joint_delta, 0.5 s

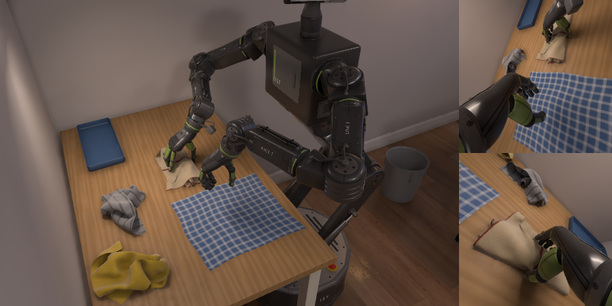R joints 51 45 -81 118 21 -74 75, 442 -136 798, 1 0 -100, 100 6 1, 75, tips 15 5 124, 21 100 126, 4 90 125, -13 88 121, -27 82 111. L joints 71 54 -79 124 66 -68 26, 400 142 906, -12 13 -98, -71 68 17, 44, tips 15 -17 124, 21 -77 126, 4 -76 125, -13 -77 121, -27 -79 109. Torso joints 411. Base. Camera 716 948 1672, -31 -73 -60, -91 42 -4

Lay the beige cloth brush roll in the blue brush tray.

R499500500500500500500495t500501500i500504498m500491500r500491500l499508498 L500500500500500500500499t500500500i500500500m500500500l500500500 B500500500
